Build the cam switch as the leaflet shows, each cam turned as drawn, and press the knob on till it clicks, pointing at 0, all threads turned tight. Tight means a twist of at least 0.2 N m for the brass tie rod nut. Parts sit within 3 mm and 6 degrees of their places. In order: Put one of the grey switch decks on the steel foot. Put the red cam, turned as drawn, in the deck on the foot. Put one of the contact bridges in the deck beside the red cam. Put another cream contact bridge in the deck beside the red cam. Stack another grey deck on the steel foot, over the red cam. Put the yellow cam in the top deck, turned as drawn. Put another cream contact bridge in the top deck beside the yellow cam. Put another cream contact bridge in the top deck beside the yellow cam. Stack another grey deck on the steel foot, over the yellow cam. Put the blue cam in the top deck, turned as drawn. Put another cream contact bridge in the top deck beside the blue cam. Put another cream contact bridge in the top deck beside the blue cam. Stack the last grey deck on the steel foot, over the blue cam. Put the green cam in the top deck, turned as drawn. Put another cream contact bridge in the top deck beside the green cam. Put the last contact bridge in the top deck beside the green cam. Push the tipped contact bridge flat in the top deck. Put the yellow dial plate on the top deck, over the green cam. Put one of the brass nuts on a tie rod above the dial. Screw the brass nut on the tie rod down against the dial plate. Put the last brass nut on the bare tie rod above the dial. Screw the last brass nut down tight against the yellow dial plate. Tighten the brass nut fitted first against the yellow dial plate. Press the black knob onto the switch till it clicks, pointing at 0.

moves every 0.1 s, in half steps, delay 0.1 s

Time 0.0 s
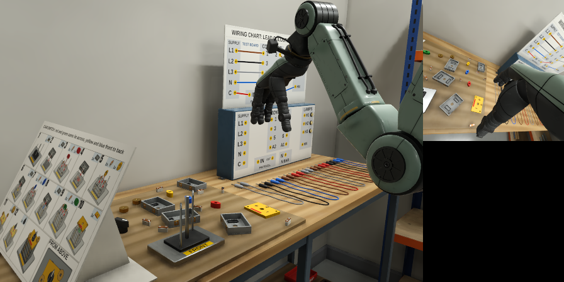C511 R542529463500600500461500592115t519487648i527625649m505626650r484626645e585534385

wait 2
Ri501500500m501500500r500488501
Ri502500500m502500500r500451492
Ri503500500m502500500r502430465
Rm502500500r503441438
Rr504473445
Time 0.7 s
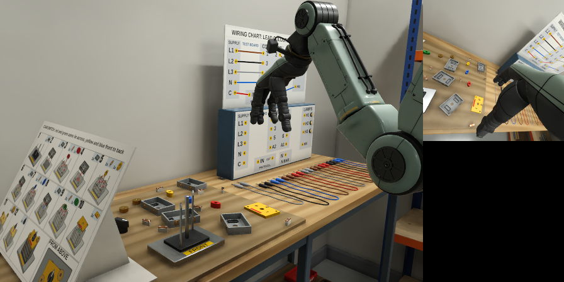C511 R542529463500600500461500592115t519487648i530625649m507626650r484563624e585534385

hold
Rr500500491
Ri500499500
R492506503t500504501i500494501m500496500
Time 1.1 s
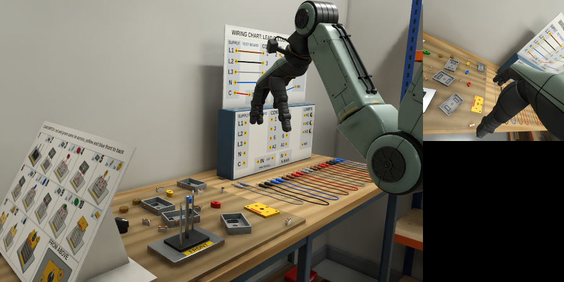C511 R542529463500600500461500592115t519487647i530625649m508626650r487549580e585534385

R478516507500496500500t500505501i500493501m500495500
R460528513500494500500i500494500m500495500
R441540519500492500500t500505500m500495500
R430550523500490500500t500502500i500501500m500499500
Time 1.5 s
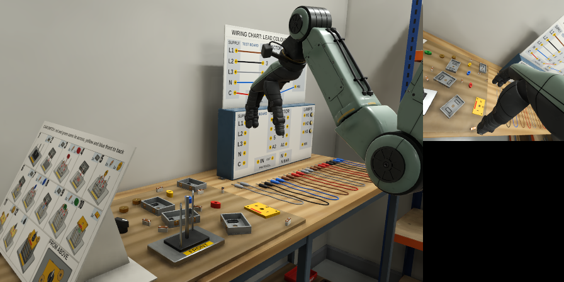C511 R535533466500600500458500591108t520492649i530617650m508620650r487549580e583534385

R425556524502490501500t500516502i500493501m500492500r500500498
R422558525502490501500t500502500i500499500m500498500r500499500
R419558526501490503500t500509501i500496500m500496500r500500499
R419558526501488503500t500494499i501503500m500502500r500500501
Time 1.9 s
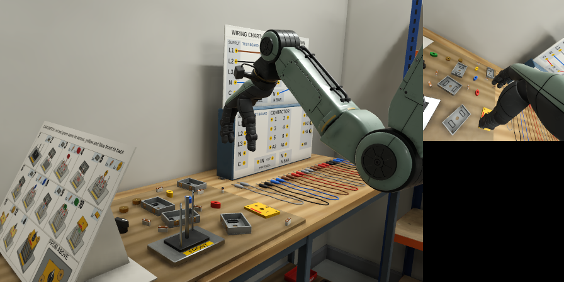C511 R521544470501600500453501588093t520502650i530613651m508615650r487548579e579533386

R420560524502488501500m500501500
R419558526502490501500i500502500
R419558526501490503500
R421558527501490503500
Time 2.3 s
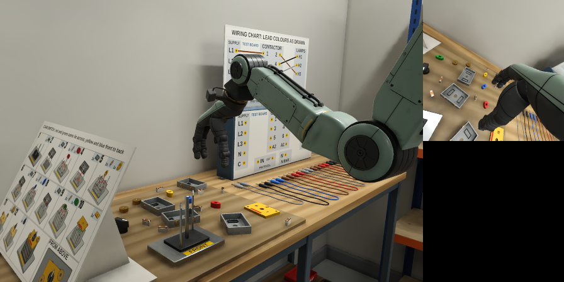C511 R503557476501600499445501584100t520497649i531616650m508616650r487548580e573529390

R422558525502490501500
R422556525502490501500
R425554524503488504500
R430550523503490504500
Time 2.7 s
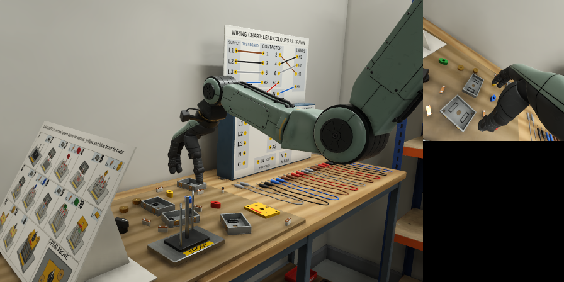C511 R484571482501600499438501579101t520496649i530616650m508616650r487548580e561521399

R438546520501492503500
R446540517501492503500
R459534515502494501500
R472524510502496501500
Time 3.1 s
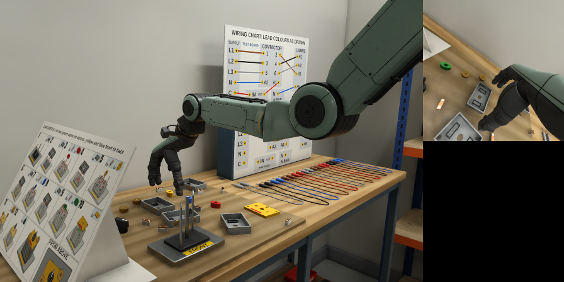C511 R472580486501600499434501575101t520496649i530616650m508616650r487548580e554514405

R487510504
R497502501
hold
R500500500
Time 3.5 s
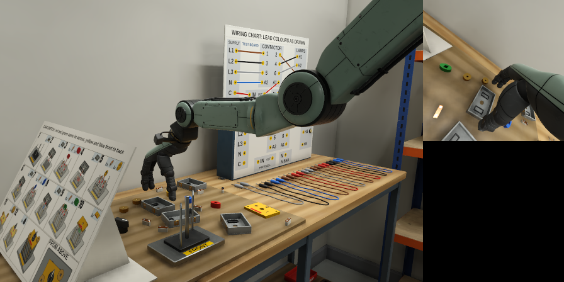C511 R468583487500600500432501573101t520496649i530616650m508616650r487548580e550510407

hold
R500504500
R499518502
R499530502
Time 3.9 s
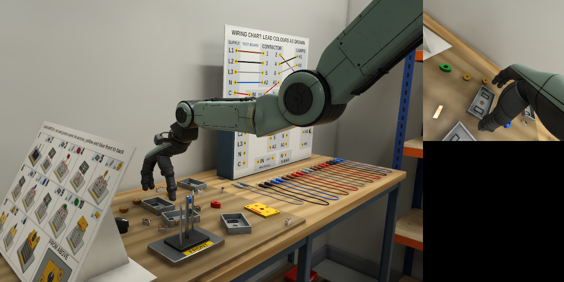C511 R468584487500600500432500574101t520496649i530616650m508616650r487548580e550510408

R499534502
R500534500
R500528500
R502522501
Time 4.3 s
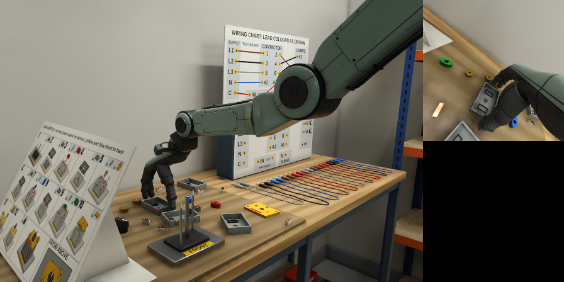C511 R468590488500600500432500574101t520496649i530616650m508616650r487548580e548507409

R502510501
R500502500
hold
R500502500500500500500t500501500i500499500m500498500
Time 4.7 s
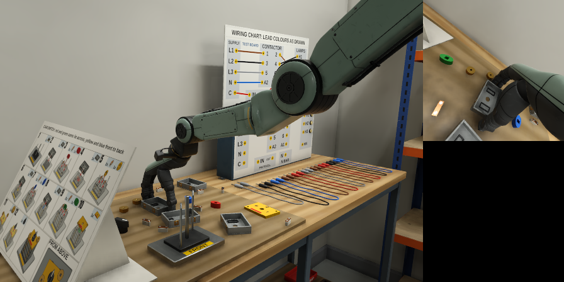C511 R468593488500600500432500574101t520496649i530616650m508616650r487548580e548506410

Rt500505500i500496500m500495500
Rt500508500i500493500m500495500
Rt500504500i500497500m500495501
Rt500504500i500497500m500495501
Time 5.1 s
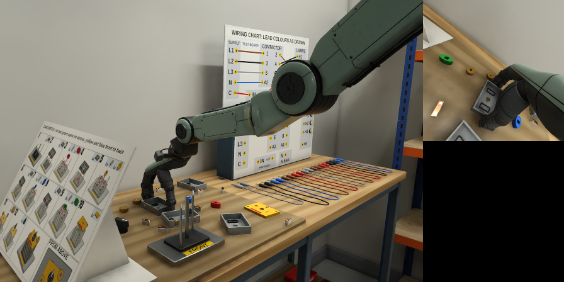C511 R468593488500600500432500573091t520502649i530610650m508614650r487548580e548506410

Rt500503500i500497500m500495500
hold
R501502498t500499500i500501500m500495500
Rt500501500m500499500
Rt500509500i500496500m500497500r500500498
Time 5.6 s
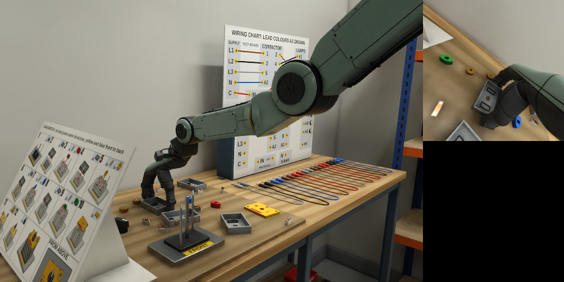C511 R468593488500600500432500573087t520504649i530610650m508611650r487548580e548506410

Rt500517500i500492500m500493500r500500496
Rt501519500i500490501m500490500
R500498500i499490501r500500496
R500490500t501518499i499488500m500488499r500500497
R500480500r500500497
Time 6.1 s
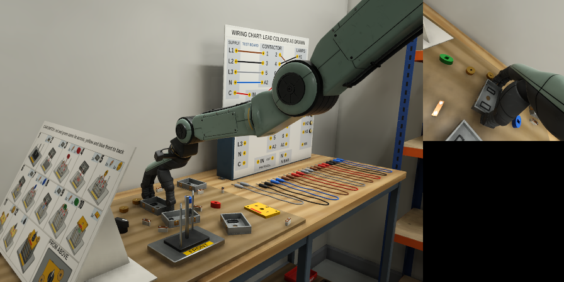C511 R468593488500600500432500573083t519507649i531609650m508610650r487548576e548506410

R499472502t501519499r500501497
R500476500i499490500m500491499r500501497
R500484500
Rt501518500i500492501m500492500r500501497
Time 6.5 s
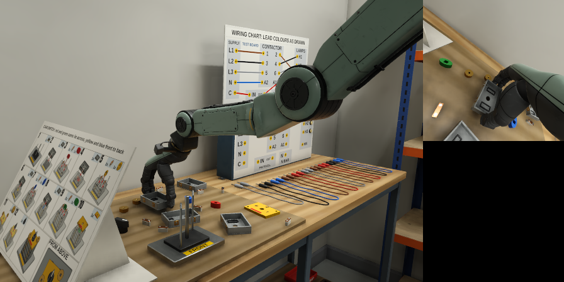C511 R468588488500600500432500574083t519506649i530607650m508608650r487549571e549509408

Rt501517500m500493500
Ri500492500r500501498
R500494500t501519499i499490500m500491499r500501498
R502478496500496500500t502520499
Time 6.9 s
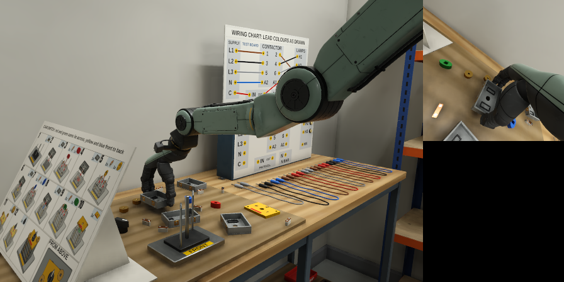C511 R468588488500600500432500573083t519506649i531608650m508609650r487550569e549509408

R505462489500490500500
R511454474500480500500
R515450463500472500500t501518499
R517456457500466500500t500517500i499491501m500492500
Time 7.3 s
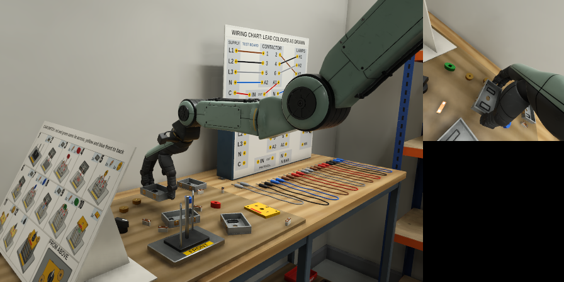C511 R469581485500600500427500568083t520506649i531608650m508608650r487551567e553513405

R518462455498462499500t500516500i499492500
R519470454498462499500t500515500m500493500
R519474454498462499500t501518500i500491500m500492499
R519476454497462501500t501520499i500490500m500491499
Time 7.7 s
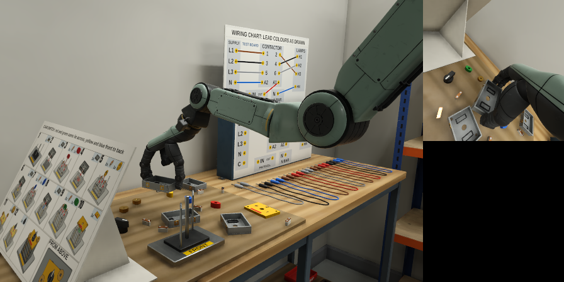C511 R473572475500600501411499546083t520506649i530608650m508608650r487551567e559519401

R518476455497462501500t501519499
R519476454498462499500i499491500m500492499
R519476454498462499500t501516500i499492501m500493500
R519476454498462499500t501514500i499493500m500494499
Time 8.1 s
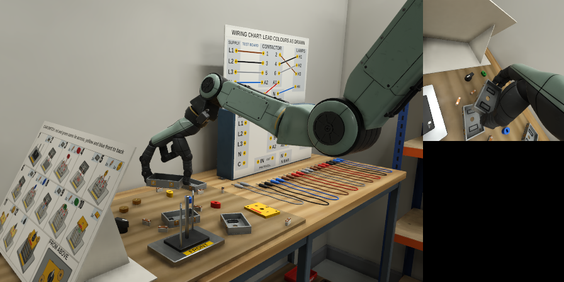C511 R478566464499600501401499515083t520506649i531608650m508608650r487551567e564523399

R517476455498462499500t500511501i499494501m500495500
R517476455496462498500t500513500
R518478455496462498500i500493500m500494500
R518478455498462499500t501519499i500490500m500491499
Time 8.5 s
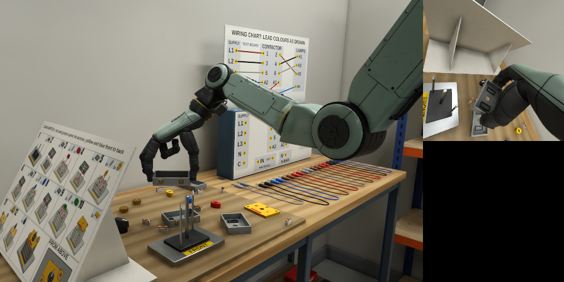C511 R481561455499600501400500490084t520506649i530608650m508609650r487551567e565523398

R519478454498462499500t501520499
R519478454498462499500t501521499i499489500m499490499
R519480454498462499500t501520499
R519486454498462499500
